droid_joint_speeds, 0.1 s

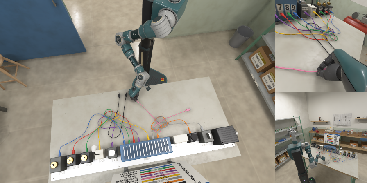R joints -54 3 35 121 -12 -66 112, 73 -483 19, 27 -16 -95, -49 -87 0, 0, tips 14 42 125, 17 54 126, 6 45 63, -10 43 56, -22 42 51. Torso joints 806. Base. Camera 277 -820 1142, -19 34 -92, 86 51 1

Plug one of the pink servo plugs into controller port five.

[-0.01, -0.01, 0.00, 0.00, 0.00, 0.02, 0.00, 1.00, 0.000, 0.000, 0.000, 0.000, 0.000, 0.000, 0.000, 0.000, 0.000, 0.000, 0.000, 0.000, 0.000, 0.000, 0.000, 0.000, 0.000, 0.000, 0.00]
